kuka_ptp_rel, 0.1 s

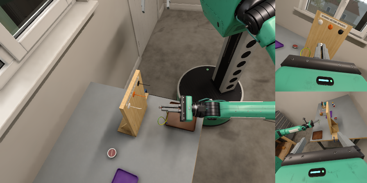R joints 64 33 -39 134 -105 71 29, 454 -3 432, 32 83 -45, 90 -42 -14, 110. L joints -22 62 2 117 -107 -13 -1, 562 409 212, 94 -33 11, -35 -90 25, 4. Torso joints 638. Camera 673 774 945, -2 -56 -83, -96 26 -15

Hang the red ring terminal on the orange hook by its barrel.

R: PTP_REL {A1 -0.07, A2 0.03, A3 -0.01, A4 -0.01, A5 -0.03, A6 -0.04, A7 -0.05}
L: PTP_REL {A1 2.05, A2 -0.74, A3 -1.10, A4 0.15, A5 0.06, A6 -1.80, A7 0.57}
L: GRIP(0.0)
